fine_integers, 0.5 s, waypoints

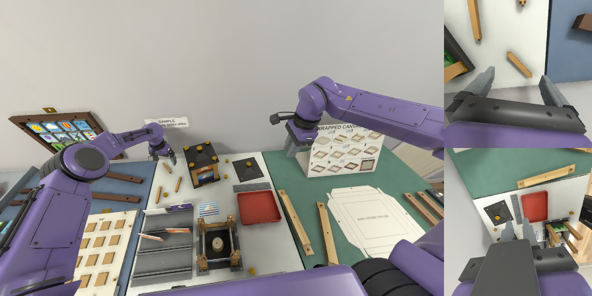R 450 -290 303, 0 0 -100, -100 3 0, 22. L 649 239 59, 0 0 -100, 30 95 0, 94. Base. Camera 129 -9 701, 67 -8 -74, -11 -99 0
44955,-28961,30280,-21889,22490,-38,2218,64915,23909,5890,4844,31040,-37,9400,0,0,0

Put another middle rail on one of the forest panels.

44930,-28936,30239,-22026,22409,-22,2218,64699,24317,5661,13897,28184,-34,9400,-18,0,-2
